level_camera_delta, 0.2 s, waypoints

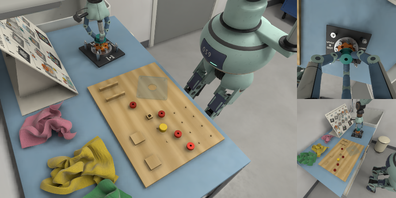R -169 523 758, 0 100 0, -39 0 92, 27, tips 0 -23 146, 19 10 146, -18 10 146. Base. Camera 606, 4 77 64, 100 -6 0

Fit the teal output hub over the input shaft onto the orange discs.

R500508500500500500485t500505498i493497497m507495497
